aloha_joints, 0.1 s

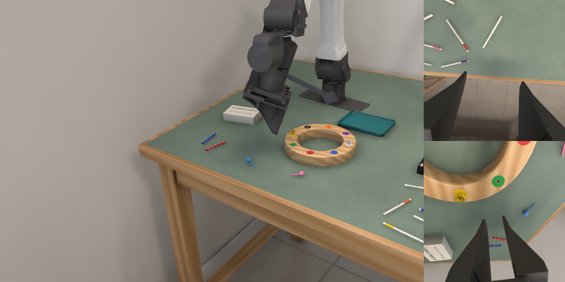R joints 11 6 112 52 106 67, 375 -245 60, 23 -23 -95, 84 54 7, 23. L joints 0 23 75 80 89 -1, 398 297 127, 3 -2 -100, 3 100 -2, 75. Camera 1073 344 535, -57 -67 -48, -73 68 -9
[0.002, 0.399, 1.315, 1.394, 1.552, -0.026, 1.00, 0.195, 0.097, 1.953, 0.908, 1.847, 1.177, 0.31]

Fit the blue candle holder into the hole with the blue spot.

[0.002, 0.399, 1.315, 1.394, 1.552, -0.026, 1.00, 0.090, 0.211, 1.819, 1.004, 1.693, 1.243, 0.31]
